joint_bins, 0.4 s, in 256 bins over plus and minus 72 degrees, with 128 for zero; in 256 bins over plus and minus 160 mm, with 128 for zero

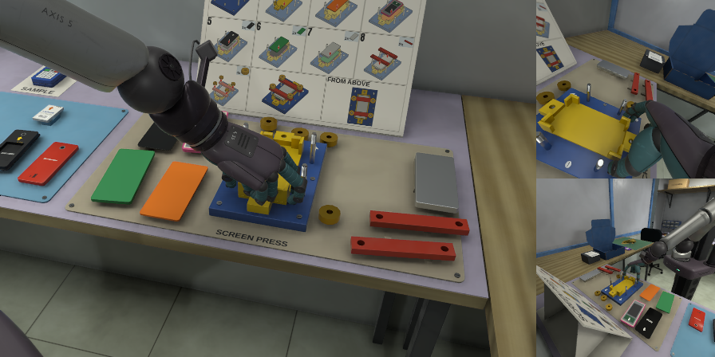R joints -70 39 -60 118 -6 20 96, 515 69 41, 26 14 -95, 46 -89 0, 80, tips 15 -1 124, 24 94 125, 6 94 125, -10 40 65, -22 40 57. Torso joints 614. Camera 105 -317 503, 58 53 -62, 68 -73 2

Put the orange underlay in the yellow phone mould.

113 114 117 121 118 152 128 187 128 136 129 128 124 128 128 124 128 128 128 128 128 128 129 128
